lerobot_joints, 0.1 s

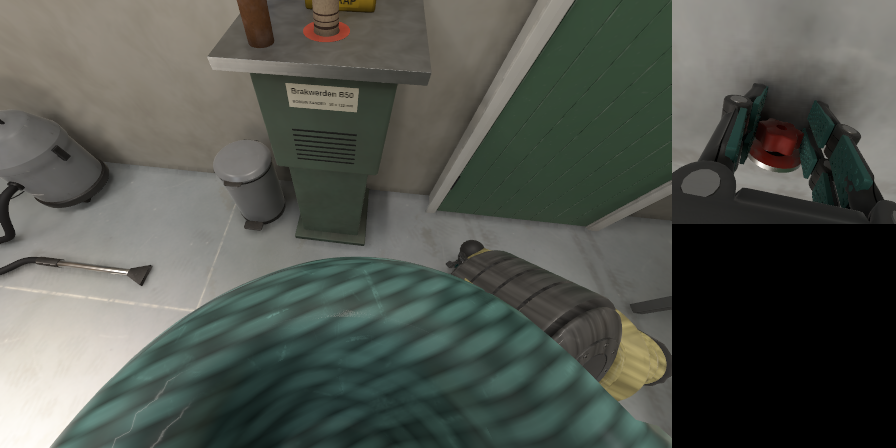R joints 142 133 5 88 36 61 -56, 227 -721 24, -12 -21 -97, 85 -53 1, 43. Torso joints 300. Base. Head -23 60. Camera 111 -26 1132, 46 -19 -87, -39 -92 0
{"j1.pos": 142.4, "j2.pos": 132.8, "j3.pos": 4.5, "j4.pos": 87.6, "j5.pos": 35.9, "j6.pos": 61.0, "j7.pos": -56.3, "grip.pos": 38, "t1.pos": 300.4, "forward.pos": 0.0, "left.pos": 0.0, "turn_left.pos": 0.0, "pan.pos": -23.0, "tilt.pos": 60.2}

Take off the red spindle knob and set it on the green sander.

{"j1.pos": 142.7, "j2.pos": 132.8, "j3.pos": 4.3, "j4.pos": 87.2, "j5.pos": 35.9, "j6.pos": 60.9, "j7.pos": -56.4, "grip.pos": 29, "t1.pos": 300.1, "forward.pos": 0.0, "left.pos": 0.0, "turn_left.pos": 0.0, "pan.pos": -23.0, "tilt.pos": 60.1}
